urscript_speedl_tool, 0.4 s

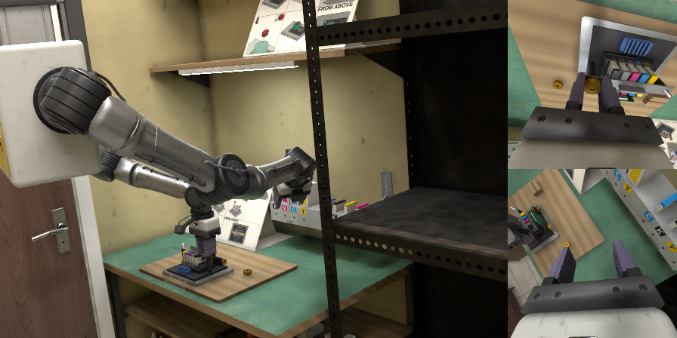R 57 432 1670, -19 71 68, 96 0 28, 62. L -203 573 1704, 0 100 0, -65 0 76, 25. Base. Camera 678, -2 20 98, 99 10 0

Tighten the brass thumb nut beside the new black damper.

speedl(in_tool([0.000, 0.000, 0.000, 0.00, 0.00, 0.00]), a=5) # right
rq_move(87) # right
speedl(in_tool([0.001, 0.002, 0.000, 0.02, 0.00, 1.48]), a=5) # left
rq_move(147) # left
set_base([0.000, 0.000, 0.000])
